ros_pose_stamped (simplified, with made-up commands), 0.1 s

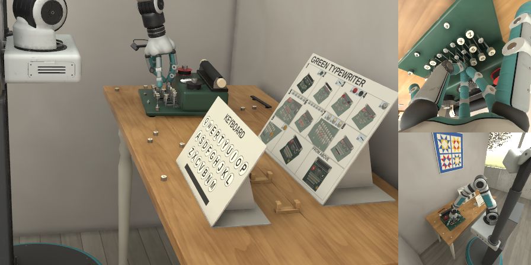R 476 199 88, 26 -2 -97, 96 -8 26, 5, tips 0 -10 147, 110 -36 132, 7 8 147, -7 8 147, -111 -36 131. Base. Camera 29 -1715 580, 27 90 -33, 96 -27 7
pose: {position: {x: 0.4760, y: 0.1989, z: 0.0882}, orientation: {x: 0.729, y: 0.672, z: 0.087, w: 0.097}}
gripper: {position: 0.0049}
thumb: {thumb_x: 0.0000, thumb_y: -0.0097, thumb_z: 0.1466}
index: {index_x: 0.1104, index_y: -0.0355, index_z: 0.1315}
middle: {middle_x: 0.0069, middle_y: 0.0083, middle_z: 0.1472}
ring: {ring_x: -0.0067, ring_y: 0.0085, ring_z: 0.1470}
little: {little_x: -0.1113, little_y: -0.0361, little_z: 0.1307}
base: {forward: 0.0000, left: 0.0000, turn_left: 0.000}

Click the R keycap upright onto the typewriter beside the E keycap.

pose: {position: {x: 0.4753, y: 0.1891, z: 0.0949}, orientation: {x: 0.729, y: 0.672, z: 0.087, w: 0.097}}
gripper: {position: 0.0038}
thumb: {thumb_x: 0.0000, thumb_y: -0.0094, thumb_z: 0.1466}
index: {index_x: 0.1135, index_y: -0.0365, index_z: 0.1284}
middle: {middle_x: 0.0051, middle_y: 0.0084, middle_z: 0.1467}
ring: {ring_x: -0.0048, ring_y: 0.0090, ring_z: 0.1465}
little: {little_x: -0.1131, little_y: -0.0366, little_z: 0.1288}
base: {forward: 0.0001, left: 0.0000, turn_left: 0.000}
